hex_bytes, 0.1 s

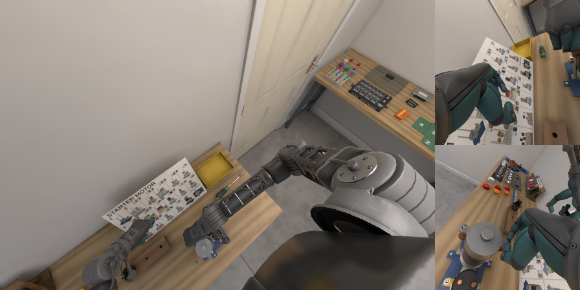R -87 828 -50, 3 100 -6, -88 0 -48, 0, tips 18 35 106, 18 57 108, 6 44 70, -10 41 62. L -287 794 -23, -1 100 0, -36 0 -93, 13, tips 17 -27 106, 18 -67 108, 6 -44 74, -10 -40 66. Base. Camera 1026, 0 90 43, 100 0 0

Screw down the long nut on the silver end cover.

800800800800800800F2C800800800805810803800800800800800800800800800800800800DC2800800800800800800800800800800800800800800800
